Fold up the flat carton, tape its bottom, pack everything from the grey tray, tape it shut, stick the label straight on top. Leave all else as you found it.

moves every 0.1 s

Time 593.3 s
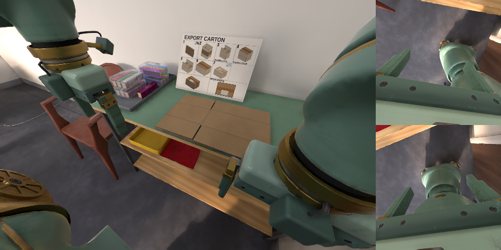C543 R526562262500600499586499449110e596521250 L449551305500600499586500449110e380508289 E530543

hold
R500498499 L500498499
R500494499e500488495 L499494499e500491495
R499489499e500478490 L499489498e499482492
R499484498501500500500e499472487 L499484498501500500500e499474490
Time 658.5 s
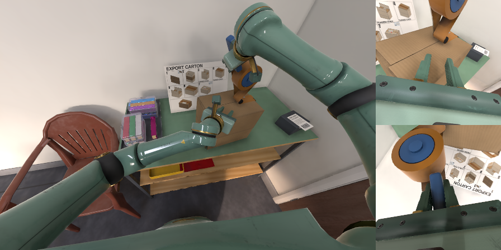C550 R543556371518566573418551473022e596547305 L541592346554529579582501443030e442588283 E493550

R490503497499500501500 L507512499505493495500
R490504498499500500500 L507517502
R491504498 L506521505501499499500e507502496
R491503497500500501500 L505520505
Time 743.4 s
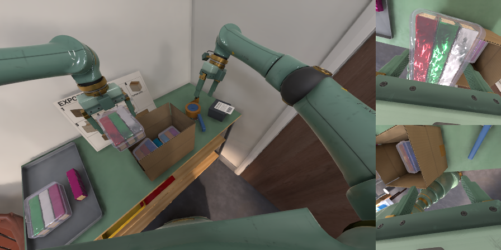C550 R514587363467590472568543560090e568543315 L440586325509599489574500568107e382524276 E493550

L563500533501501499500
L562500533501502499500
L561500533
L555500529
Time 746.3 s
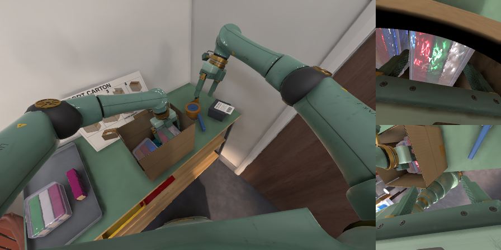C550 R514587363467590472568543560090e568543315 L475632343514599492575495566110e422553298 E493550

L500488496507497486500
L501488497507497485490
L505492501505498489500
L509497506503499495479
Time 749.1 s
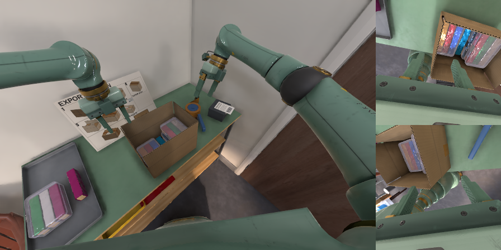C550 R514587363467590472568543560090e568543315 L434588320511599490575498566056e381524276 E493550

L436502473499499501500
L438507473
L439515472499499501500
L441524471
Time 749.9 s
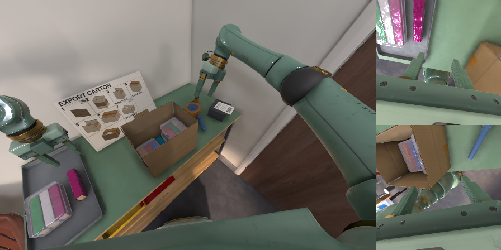C550 R514587363467590472568543560090e568543315 L389609298510599490574499568056e361537238 E493550

L460549474
L464550477500499500500
L471548481
L479543486501499501500
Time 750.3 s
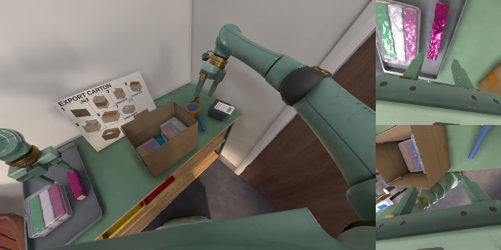C550 R514587363467590472568543560090e568543315 L375630289511599490573499569056e360542231 E493550

L489527492
hold
hold
hold
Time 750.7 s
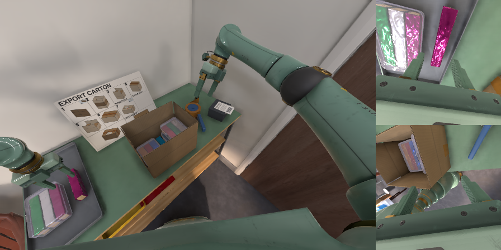C550 R514587363467590472568543560090e568543315 L373634288510599490572499569056e360543231 E493550

hold
hold
L498513505
L496526509500500500490e503504522
L496530509
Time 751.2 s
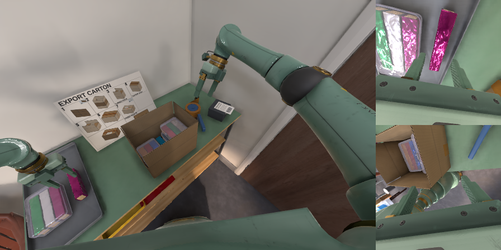C550 R514587363467590472568543560090e568543315 L372640290510599490572499569046e361544236 E493550

L496525507
L498521502
L500517500
L501511500
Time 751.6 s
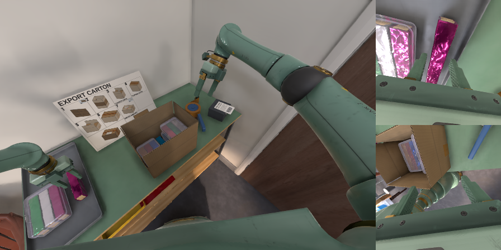C550 R514586363467590472568543560090e568543315 L371649291510599490572499569046e362547242 E493550

L500504500500500500481
hold
hold
hold
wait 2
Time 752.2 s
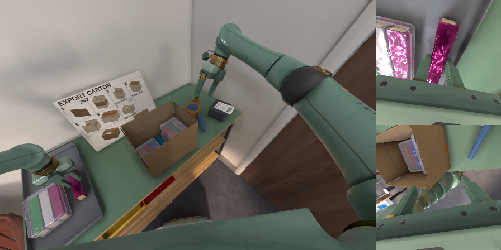C550 R514586363467590472568543560090e568543315 L371650291510599490572499569030e363547243 E493550

L502483500
L503466501
L507451503
L512442505
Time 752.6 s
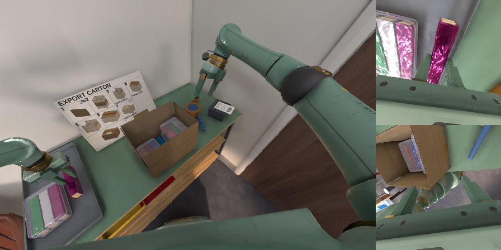C550 R514586363467590472568543560090e568543315 L373638292510599490572499569030e361543237 E493550

L519438509500501500500
L525440512
L532446515
L538449518499501499500
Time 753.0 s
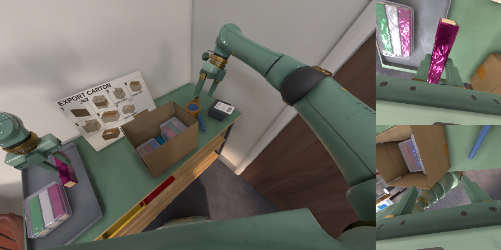C550 R514586363467590472568543560090e568543315 L383614297510599491573499568030e360539234 E493550

L542453520e504483524
L545456521500501500500e508480533
L549462523500501500500
L553469524
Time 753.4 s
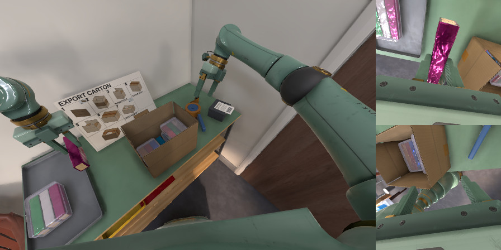C550 R514587363467590472568543560090e568543315 L401596306509599490574499567030e363532247 E493550

L555477526500501499500
L557483527
L558491528500501500500
L559497528500501500500
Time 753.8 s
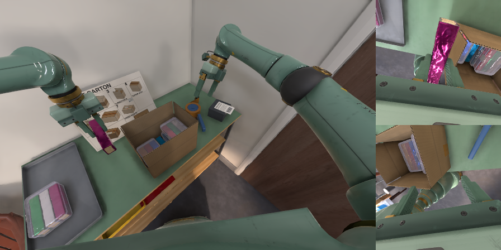C550 R514587363467590472568543560090e568543315 L424589317509599490575500566030e374525266 E493550

L560500529
L560500529501501499500
L559501528
L558502527501501499500
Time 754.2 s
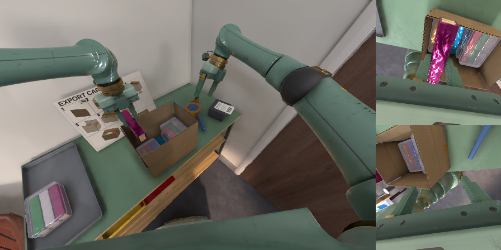C550 R514587363467590472568543560090e568543315 L448589328509599489576500566030e392523285 E493550

L553501525
L544500521
L526500513
hold
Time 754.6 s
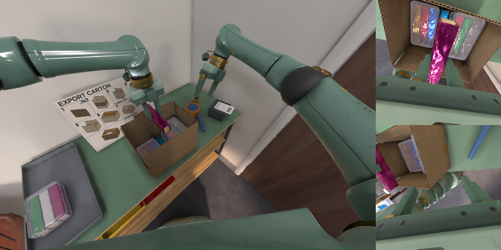C550 R514587363467590472568543560090e568543315 L466590337509599489576500565030e408524294 E493550

hold
L499500499
hold
hold
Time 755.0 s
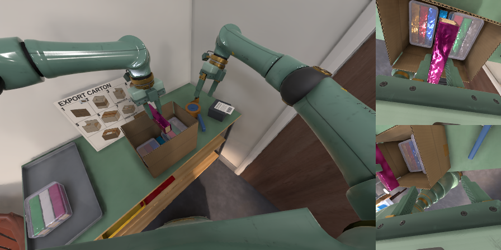C550 R514587363467590472568543560090e568543315 L467590337509599490576499565030e408524295 E493550

L499517499502501498500
L499535499504501495500
L499548498505501494500
L500550499505501493500
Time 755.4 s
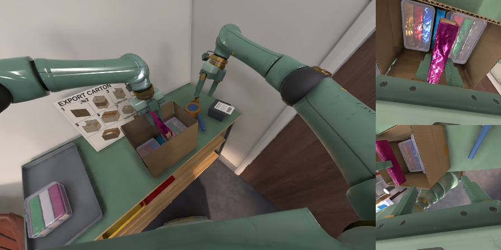C550 R514587363467590472568543560090e568543315 L466602337515599494576493564030e405532294 E493550

L500549498505501494500
L499547498505500495500
L500541499504500496500
L500537499
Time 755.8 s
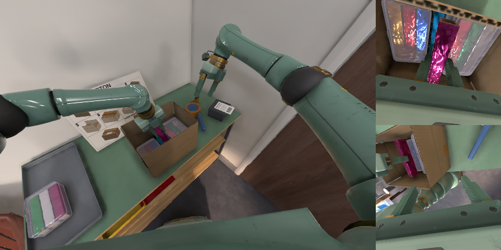C550 R514587363467590472568543560090e568543315 L466621336522598499576483563030e402546292 E493550

L500533499
L500530499e506515501
L500526500
L500523500500500501500
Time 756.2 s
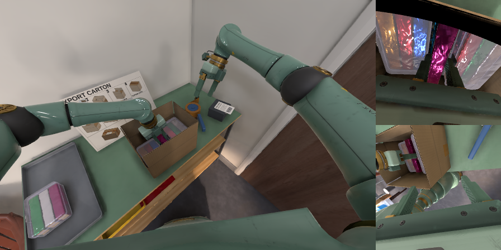C550 R514587363467590472568543560090e568543315 L466634336522597500576483563030e404553292 E493550

L500515499497500504500
L500509499494500508500
L500506500493500509500
L501506500493500508500
